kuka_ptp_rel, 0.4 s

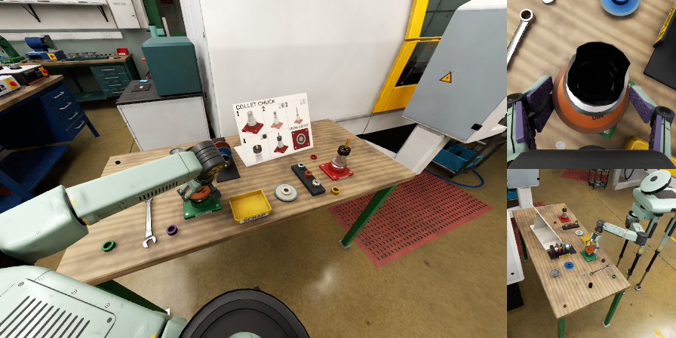R joints -76 104 86 130 108 86 84, 683 145 88, 41 33 -85, 64 -77 1, 99. Torso joints 618. Base. Head -7 41. Camera 239 -10 556, 75 -9 -66, -12 -99 0

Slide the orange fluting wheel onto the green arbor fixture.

PTP_REL {A1 0.14, A2 0.04, A3 0.23, A4 0.32, A5 0.52, A6 0.04, A7 -0.45}
GRIP(113.7)
